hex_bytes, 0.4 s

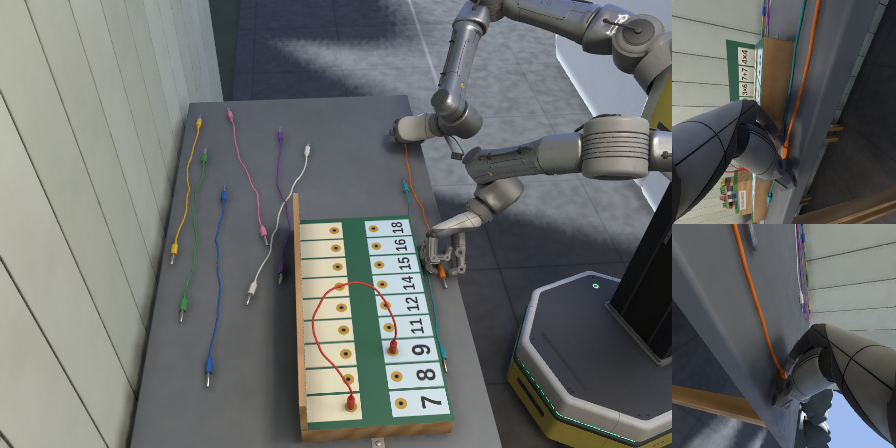R 189 1049 1385, -10 71 70, -99 -5 -9, 3, tips 17 36 122, 19 63 124, 7 47 80, -11 44 71. L 236 1050 894, -10 71 -70, 99 5 -9, 9, tips 16 -30 122, 19 -65 124, 7 -47 80, -11 -43 71. Base. Camera 1056, 0 71 71, 100 0 0

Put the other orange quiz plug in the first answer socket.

800800800800800800FED80181D7FF8077E27FA8028017C98007FF7C0800800800800800800FFF8097BC8068058327FF800800800800800800800800800
